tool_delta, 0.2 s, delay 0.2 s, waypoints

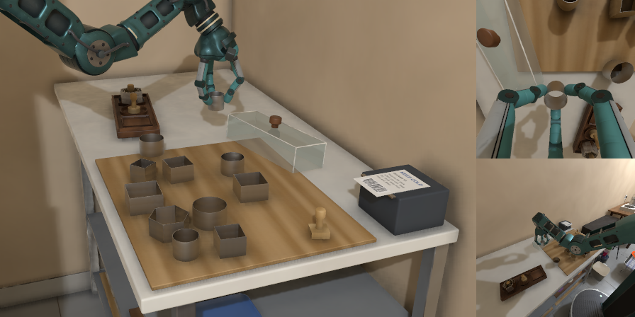R -42 420 1306, 1 100 0, -99 1 15, 33, tips 0 -25 152, 22 13 152, -21 12 152. Camera 541, 1 40 91, 100 -2 0

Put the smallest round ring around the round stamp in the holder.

R438585500500500482486t500507498i493495497m509495496
